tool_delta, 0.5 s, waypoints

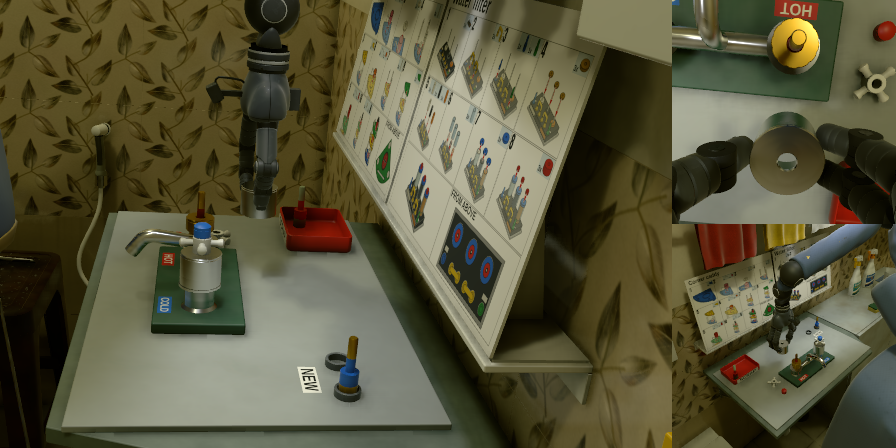R -79 366 1182, 0 100 0, -19 0 98, 44, tips 0 -33 176, 15 33 178, -15 34 178. Camera 510, 3 33 94, 100 -10 0

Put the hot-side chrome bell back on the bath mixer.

R549505462501500495485t500514496i500490497m500488497
